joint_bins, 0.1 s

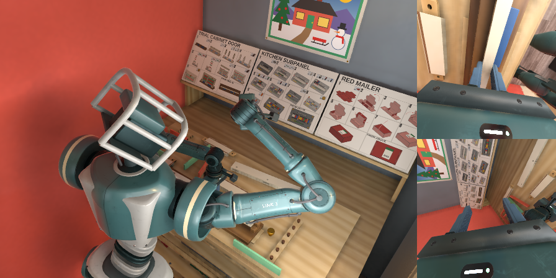R joints 123 65 -70 129 85 -85 -47, 414 -212 533, 84 17 -51, -45 -31 -84, 70. L joints 74 -2 -91 84 76 -86 -15, 380 -110 100, -1 -4 -100, -98 21 1, 19. Torso joints 432. Base. Camera -528 -510 1154, 72 34 -61, 45 -89 3

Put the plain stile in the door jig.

128 128 128 128 128 128 128 161 128 128 127 128 127 128 128 0 128 128 128 128
